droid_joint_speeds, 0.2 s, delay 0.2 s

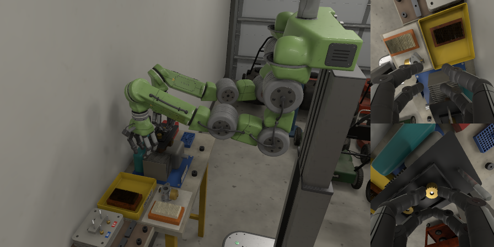R joints -18 15 59 38 119 159 -99, 538 -11 1075, -12 10 -99, -63 -78 0, 13, tips 18 -14 146, 18 14 146, -18 5 143, -18 -5 143. L joints 2 0 90 22 122 145 -80, 549 217 1110, 0 0 -100, 94 -34 0, 28, tips 18 22 147, 18 -22 146, -18 -22 146, -18 21 147. Torso joints 830. Base. Camera 156 1039 1771, 23 -83 -51, -96 -27 0

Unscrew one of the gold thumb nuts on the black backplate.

[0.00, 0.02, -0.01, -0.01, 0.00, 0.00, -0.02, 0.88, 0.001, -0.016, 0.005, 0.000, 0.026, 0.007, 0.000, 0.013, 0.005, 0.000, -0.018, 0.006, 0.00, 0.01, -0.01, 0.00, 0.00, 0.00, 0.00, 0.77, 0.000, 0.000, 0.000, 0.000, 0.000, 0.000, 0.000, 0.000, 0.000, 0.000, 0.000, 0.000, 0.000, 0.000, 0.000, 0.00]
